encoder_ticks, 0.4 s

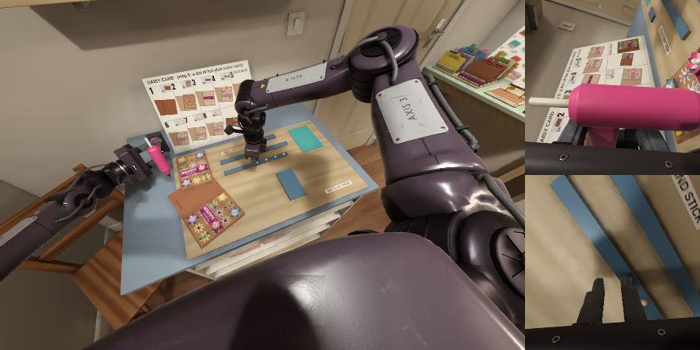R joints 105 26 -126 83 -61 17 87, 549 -172 52, 0 1 -100, 87 -50 -1, 19. L joints 57 52 -79 78 1 34 -14, 659 136 143, 51 -85 -11, -21 0 -98, 48. Torso joints 699. Base. Head -23 55. Camera 124 -27 599, 53 -22 -82, -38 -92 0
3239,2344,612,2994,1349,2236,3036,19,2694,2642,1145,2940,2063,2433,1892,48,699,0,0,2048,1791,2673

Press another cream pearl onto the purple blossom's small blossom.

3233,2345,602,2953,1352,2247,3002,19,2695,2643,1145,2941,2063,2432,1892,47,699,0,0,2048,1791,2673
